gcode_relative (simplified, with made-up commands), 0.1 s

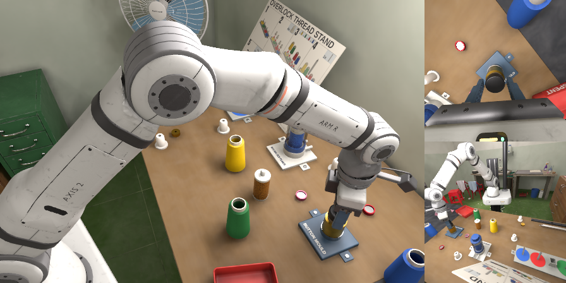R 617 -258 90, 0 1 -100, -84 -54 0, 51. Camera 166 -416 701, 43 58 -69, 78 -62 -4

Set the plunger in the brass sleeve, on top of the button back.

G91 G1 X0.0 Y0.0 Z5.7 A0.0 B0.0 C0.0 S69.8
